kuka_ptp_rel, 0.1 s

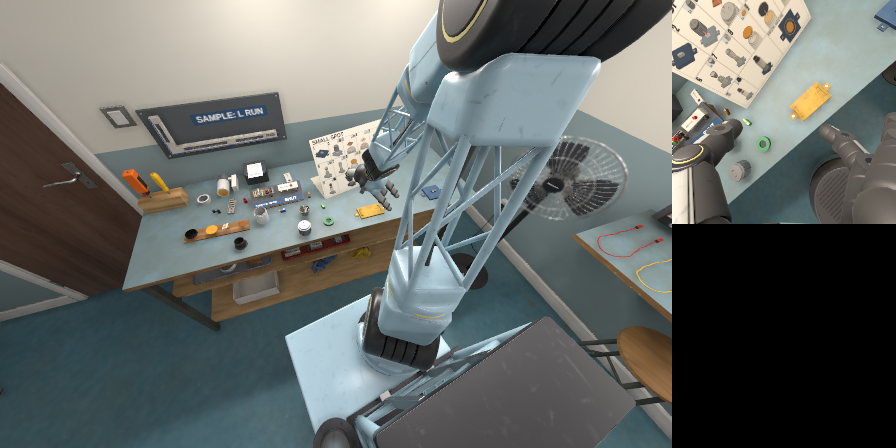R joints 41 9 17 139 -116 2 -123, 561 -225 243, 50 -21 -84, -75 -59 -30, 106, tips 0 -69 176, 30 125 157, 0 59 178, -30 125 157. Torso joints 563. Base. Camera 8 171 857, 55 -27 -79, -44 -90 0

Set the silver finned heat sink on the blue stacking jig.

PTP_REL {A1 -5.30, A2 0.16, A3 -6.13, A4 -0.54, A5 -4.05, A6 -3.37, A7 6.66}
GRIP(88.2)
SET_thumb({thumb_x 0.0, thumb_y 1.9, thumb_z 0.0})
SET_middle({middle_x 0.0, middle_y -3.2, middle_z 0.0})
